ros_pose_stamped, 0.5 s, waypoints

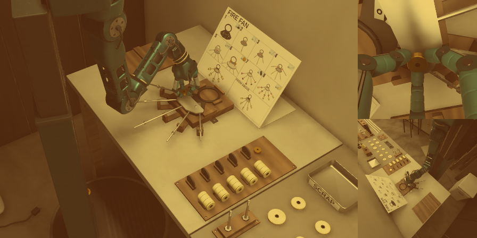R 370 122 68, 0 1 -100, -86 51 0, 21, tips 0 -18 152, 16 9 152, -17 10 152. Base. Camera -40 -1200 1324, 20 67 -71, 96 -27 1
pose: {position: {x: 0.3695, y: 0.1219, z: 0.0676}, orientation: {x: -0.497, y: 0.868, z: 0.002, w: 0.004}}
gripper: {position: 0.0207}
thumb: {thumb_x: 0.0000, thumb_y: -0.0179, thumb_z: 0.1518}
index: {index_x: 0.0163, index_y: 0.0094, index_z: 0.1522}
middle: {middle_x: -0.0167, middle_y: 0.0096, middle_z: 0.1522}
base: {forward: 0.0000, left: 0.0000, turn_left: 0.000}

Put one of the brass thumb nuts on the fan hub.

pose: {position: {x: 0.3697, y: 0.1232, z: 0.0664}, orientation: {x: -0.295, y: 0.955, z: 0.002, w: 0.025}}
gripper: {position: 0.0062}
thumb: {thumb_x: 0.0000, thumb_y: -0.0102, thumb_z: 0.1482}
index: {index_x: 0.0038, index_y: 0.0054, index_z: 0.1472}
middle: {middle_x: -0.0040, middle_y: 0.0038, middle_z: 0.1464}
base: {forward: -0.0001, left: 0.0000, turn_left: 0.000}
